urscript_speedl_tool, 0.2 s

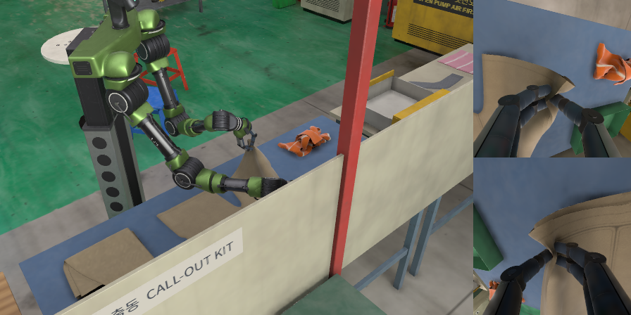R 187 1259 1344, 22 93 29, -81 34 -48, 0, tips 0 -7 146, 12 10 146, -12 10 146. L 17 1195 1686, 32 94 16, 75 -35 56, 0, tips 0 3 143, 12 -9 145, -12 -10 146. Base. Camera 1367, -2 60 80, 100 4 0

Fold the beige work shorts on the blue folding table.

speedl(in_tool([-0.004, 0.010, -0.033, 0.09, -0.02, -0.03]), a=5) # right
rq_move(255) # right
set_thumb([0.000, 0.000, 0.000]) # right
set_index([0.000, 0.000, 0.000]) # right
set_middle([0.000, 0.000, 0.000]) # right
speedl(in_tool([-0.006, -0.014, -0.056, -0.10, -0.02, 0.00]), a=5) # left
rq_move(255) # left
set_thumb([0.000, 0.000, 0.000]) # left
set_index([0.000, 0.000, 0.000]) # left
set_middle([0.000, 0.000, 0.000]) # left
set_base([0.000, 0.000, 0.00])
